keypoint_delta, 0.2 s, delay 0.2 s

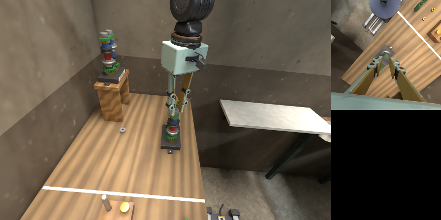R 70 352 466, 1 100 0, -85 0 -53, 29. Base. Camera 566, 5 62 78, 100 -8 0

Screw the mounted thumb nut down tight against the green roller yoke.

R500500500490500488510500512 B500500500
